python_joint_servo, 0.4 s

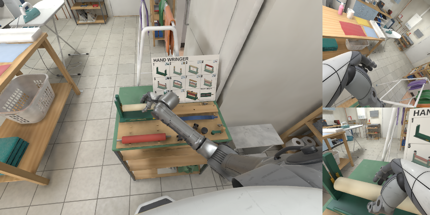R joints 17 13 -27 93 14 -51 58, 671 -76 89, 12 59 -80, 98 -20 0, 52, tips 13 16 134, 25 84 136, 7 85 135, -11 85 131. L joints 65 82 -22 120 -108 80 -41, 591 239 643, 61 -69 -39, -58 -72 37, 104, tips 9 10 133, 25 -112 135, 6 -113 135, -11 -113 131. Torso joints 883. Base. Head -17 52. Camera 127 -21 755, 59 -18 -79, -29 -96 0
right.servo_j([0.302, 0.228, -0.473, 1.624, 0.247, -0.888, 1.020])
right.gripper.move(0.052)
right.move_thumb(0.013, 0.016, 0.134)
right.move_index(0.025, 0.084, 0.136)
right.move_middle(0.007, 0.085, 0.135)
right.move_ring(-0.011, 0.085, 0.131)
left.servo_j([1.128, 1.427, -0.384, 2.088, -1.878, 1.391, -0.708])
left.gripper.move(0.104)
left.move_thumb(0.009, 0.010, 0.133)
left.move_index(0.025, -0.112, 0.135)
left.move_middle(0.006, -0.113, 0.135)
left.move_ring(-0.011, -0.113, 0.131)
torso.move(0.883)
base.move(0.000, 0.000, 0.000)
head.move(-0.299, 0.902)

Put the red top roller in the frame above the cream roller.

right.servo_j([0.304, 0.254, -0.472, 1.676, 0.261, -0.927, 1.035])
right.move_thumb(0.013, 0.017, 0.134)
left.servo_j([1.128, 1.427, -0.384, 2.090, -1.879, 1.390, -0.707])
